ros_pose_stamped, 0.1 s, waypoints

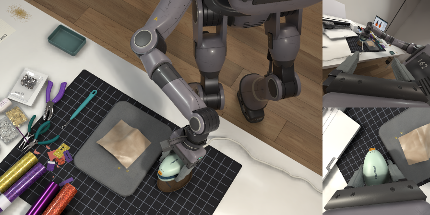R 558 -436 86, 17 -36 -92, -90 -44 0, 61. L 396 88 320, 6 -98 -21, -94 -12 31, 94. Camera 1047 -652 1407, -45 15 -88, 20 98 6
right_pose: {position: {x: 0.5584, y: -0.4363, z: 0.0856}, orientation: {x: 0.830, y: -0.519, z: 0.170, w: 0.108}}
right_gripper: {position: 0.0614}
left_pose: {position: {x: 0.3957, y: 0.0883, z: 0.3201}, orientation: {x: 0.645, y: -0.436, z: 0.381, w: 0.498}}
left_gripper: {position: 0.0940}

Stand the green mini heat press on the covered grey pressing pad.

right_pose: {position: {x: 0.5582, y: -0.4352, z: 0.0877}, orientation: {x: 0.828, y: -0.521, z: 0.176, w: 0.107}}
right_gripper: {position: 0.0514}
left_pose: {position: {x: 0.3954, y: 0.0885, z: 0.3201}, orientation: {x: 0.645, y: -0.436, z: 0.381, w: 0.498}}
